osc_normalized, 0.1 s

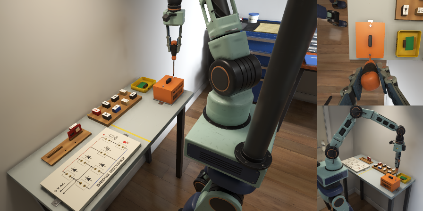R 423 -365 270, 1 -1 -100, 96 28 1, 32. Base. Camera -75 551 655, 45 -67 -59, -85 -53 -4

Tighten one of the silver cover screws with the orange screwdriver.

[-0.001, 0.002, -0.019, 0.000, 0.000, 0.023, 0.68, 0.000, 0.000, 0.000]
